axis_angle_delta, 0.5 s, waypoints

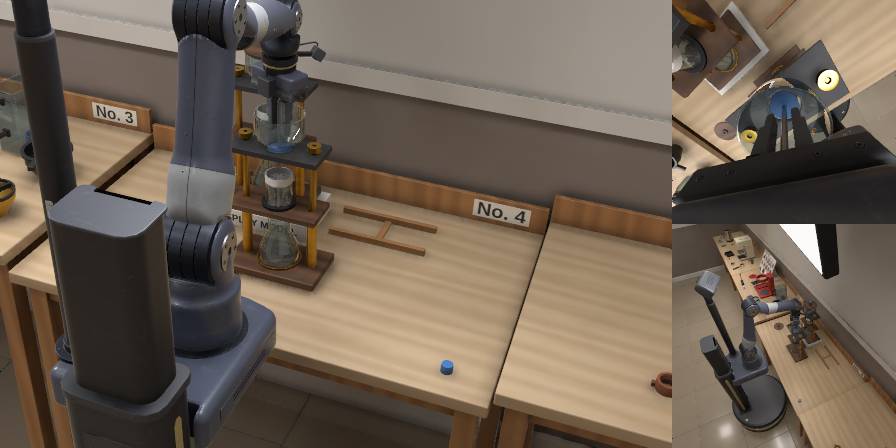R 475 33 1083, 0 0 -100, -37 -93 0, 23. Base. Camera -970 -592 1878, 79 27 -55, 35 -94 4

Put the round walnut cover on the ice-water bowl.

position: -0.2 1.5 7.8; rotation: -0.05 -0.12 0.99 2.3
base: 0.0 0.0 0.0
